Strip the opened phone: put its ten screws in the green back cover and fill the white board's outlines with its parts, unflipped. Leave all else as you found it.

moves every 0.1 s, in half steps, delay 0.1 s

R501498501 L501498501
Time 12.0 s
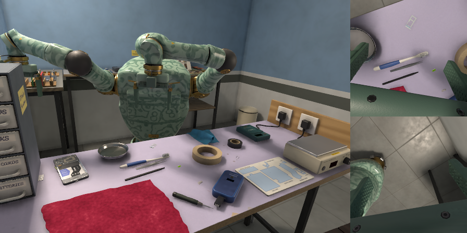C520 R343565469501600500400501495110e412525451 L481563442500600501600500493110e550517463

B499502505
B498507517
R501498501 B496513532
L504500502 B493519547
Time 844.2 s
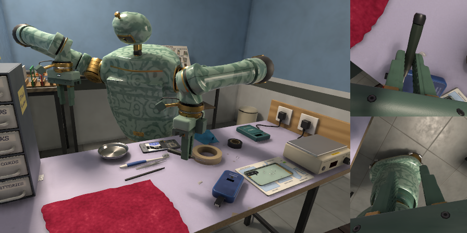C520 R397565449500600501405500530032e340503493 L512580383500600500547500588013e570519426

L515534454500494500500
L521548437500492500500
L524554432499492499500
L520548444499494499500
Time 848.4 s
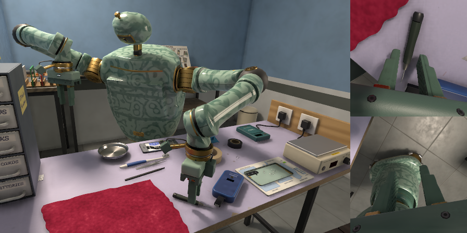C520 R397565449500600501405500530032e340503493 L517600366500600500541500591026e564528418

L500450500
L499466501
L500482503
hold
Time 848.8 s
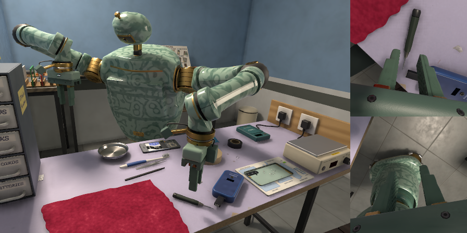C520 R397565449500600501405500530032e340503493 L517590366500600500541500591026e564524420

hold
L500500500
L504500502500500500540
L523498514500492500540
L547496528500482500540
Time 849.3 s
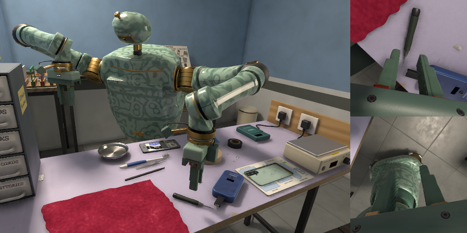C520 R397565449500600501405500530032e340503493 L518590366500600500540500592026e565524420

L568494539500474500540
L580496543500468500540
L586496546501466501540
L587496548501466501533
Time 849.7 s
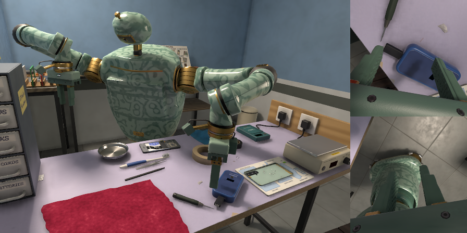C520 R397565449500600501405500530032e340503493 L533589374500600500520500598086e576527430

L588496549501466499500
L588496549501466499500
L588494549501466499500
L588494549501466499500
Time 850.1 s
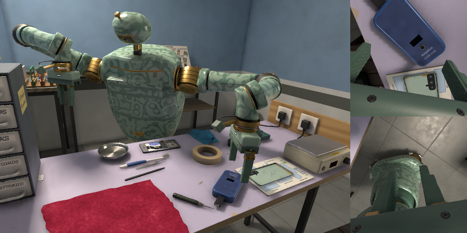C520 R397565449500600501405500530032e340503493 L552588384500600500494500600104e588535445

L587496548501466499500
L587496548501466499500e520542563
L587496548501468499500e514532560
L581496545501470499500
